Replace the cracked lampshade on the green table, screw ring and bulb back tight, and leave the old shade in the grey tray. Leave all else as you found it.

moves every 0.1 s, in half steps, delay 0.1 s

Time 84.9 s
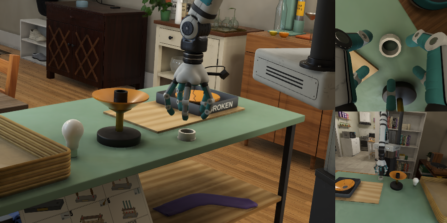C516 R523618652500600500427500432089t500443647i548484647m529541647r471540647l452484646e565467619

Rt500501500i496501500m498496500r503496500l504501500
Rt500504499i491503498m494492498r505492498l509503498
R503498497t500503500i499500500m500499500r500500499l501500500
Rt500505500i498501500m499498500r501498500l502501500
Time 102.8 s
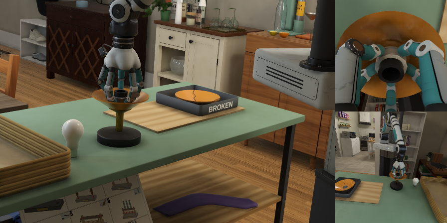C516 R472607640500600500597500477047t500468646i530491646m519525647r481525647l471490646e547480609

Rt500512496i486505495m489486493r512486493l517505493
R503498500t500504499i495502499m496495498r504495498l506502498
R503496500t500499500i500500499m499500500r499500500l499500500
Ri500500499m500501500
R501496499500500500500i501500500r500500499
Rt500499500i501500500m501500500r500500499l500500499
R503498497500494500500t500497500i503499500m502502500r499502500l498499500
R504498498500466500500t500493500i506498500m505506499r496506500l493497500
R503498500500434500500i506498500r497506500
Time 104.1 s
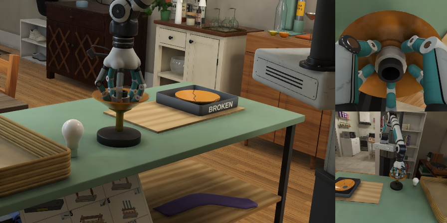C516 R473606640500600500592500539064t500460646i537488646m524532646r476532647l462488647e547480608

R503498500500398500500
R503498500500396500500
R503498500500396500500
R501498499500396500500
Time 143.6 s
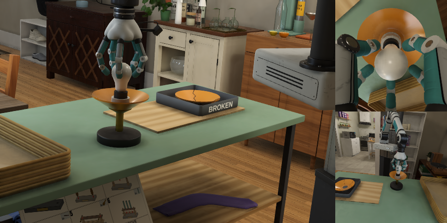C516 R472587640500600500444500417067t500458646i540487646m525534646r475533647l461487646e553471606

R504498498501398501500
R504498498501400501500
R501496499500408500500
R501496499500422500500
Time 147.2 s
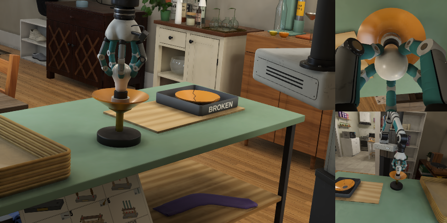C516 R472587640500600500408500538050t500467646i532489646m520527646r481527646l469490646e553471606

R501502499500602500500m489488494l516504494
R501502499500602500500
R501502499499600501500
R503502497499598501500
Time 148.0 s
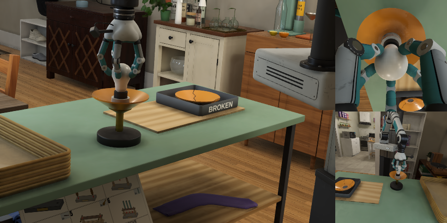C516 R472587639500600500527500596050t500467646i532489646m520527646r480527646l469490646e553471606

R501502499500546500500i485507493r511483491l516504493
R501502499500540500500
R501502499499524501500
Rt500513495i485509494m487488494l517502494
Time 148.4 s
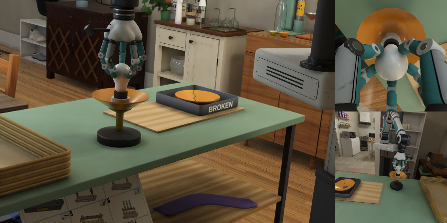C516 R472587639500600500557500582050t500467646i531489646m521526646r482528646l469491646e553471606

Rr509481492l516501494
hold
R501502499500504500500
R501502499500512500500
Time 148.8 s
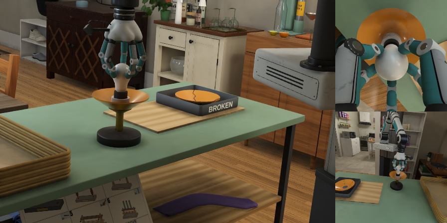C516 R472587639500600500560500580050t500467646i532489646m521526646r482527646l469491646e553471606

R501502499500516500500i485510493m486489493r509481491l517501493
R503502500500512500500
Ri486512493m485490493r507479491l517499493
hold
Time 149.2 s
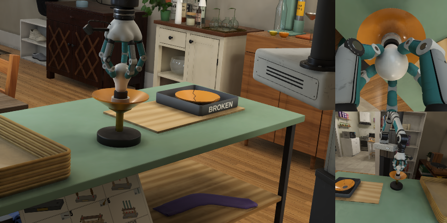C516 R472587639500600500565500576050t500467646i531488646m522526646r483528646l469492646e553471606

hold
R501500499t500508497i490507496m491493496r506487495l511500496
Rt500502499i498502499m497499499r501497499l503500499
Rt500499500i501500500m500501500r499500500l499500500
R503500500r499500500
Rt500499500i501500500m500501500l500499500
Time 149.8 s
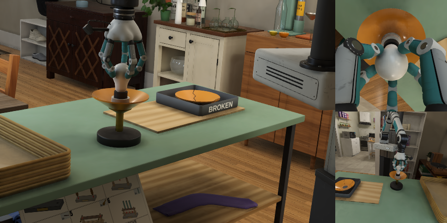C516 R472587639500600500565500576053t500466646i532487646m523527646r482530647l467492646e553471606

R503496500t500499500i501500500m500501500r499500500l500499500
R503476500t500496500i504499500m502503500r498502500l497498500
R504452498t500492500i508499500m504506500r494506500l492496500
R506426497t500490500i510498500m505509500r492508500l490495500
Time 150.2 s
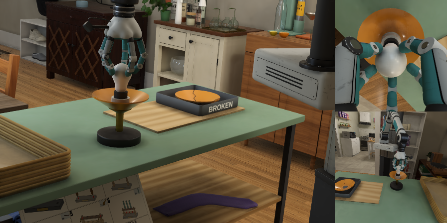C516 R472584640500600500566500575058t500463646i535487646m524529646r481531647l465491646e554470606

R511412494t500489500i511498500m506511500r491508500l489495500
R536418485t500489500i512497500m506511500r492508500l489495500
R566436474t500489500i512497500m506510500r493509500l489496500
R583456465t500489500i512496500m506510500r493509500l489496501
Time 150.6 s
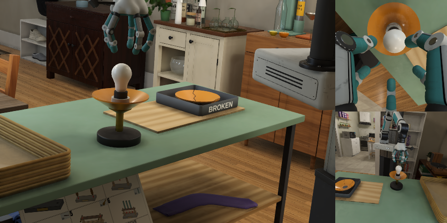C516 R478567637500600500566500575085t500449647i548484646m530541646r471541647l452485646e561462602

R585474465t500489500i511496500m507510500r493510500l488496501
R569486471t500489500i511496500m507510500r493510500l489496500
R549490480t500492500i508498500r494507500l492497500
R527494489t500495500
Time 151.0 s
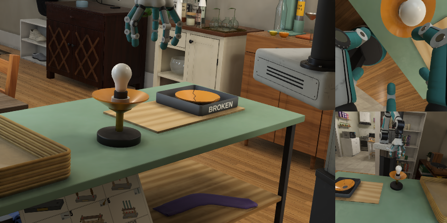C516 R494562631500600500566500575113t500435647i562480647m538553647r462552647l439480647e576451596

hold
hold
hold
hold
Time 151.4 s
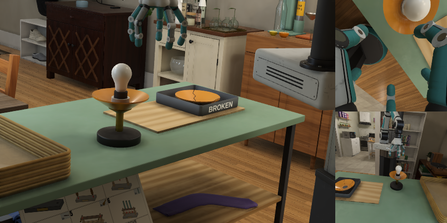C516 R495561630500600500566500575119t500432647i564479646m540555646r460554647l436479647e578449595

hold
hold
hold
hold
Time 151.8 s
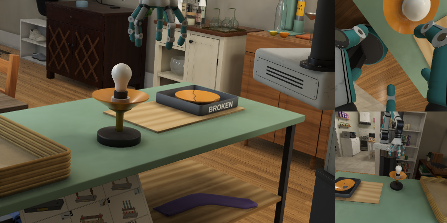C516 R496561630500600500566500575119t500432647i564479646m540555646r460554647l436479647e578449595

hold
hold
hold
hold
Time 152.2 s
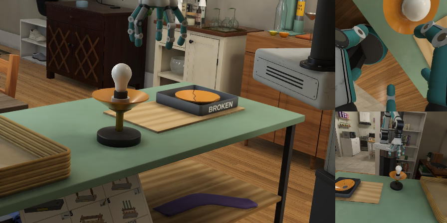C516 R496561630500600500566500575119t500432647i564479646m540555646r460554647l436479647e578449595

done
